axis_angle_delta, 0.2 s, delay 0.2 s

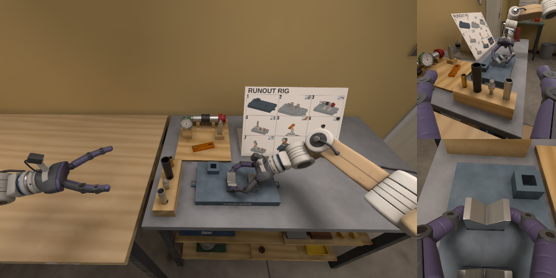R 456 -83 884, 1 80 -60, 100 0 0, 49, tips 0 -33 145, 0 33 146. L 396 289 1037, 35 -93 -7, -93 -36 5, 126, tips 0 75 146, 0 -74 147. Base. Head 1 44. Camera 101 2 1430, 72 1 -69, 1 -100 0

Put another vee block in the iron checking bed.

right position: 0.0 0.0 -1.1; rotation: -0.47 -0.71 -0.52 0.1; gripper: 3.5; thumb: 0.0 0.9 -0.2; index: 0.0 -1.2 -0.3
left position: 0.0 0.0 0.0; rotation: 0.98 0.14 0.12 0.1
base: 0.0 0.0 0.0
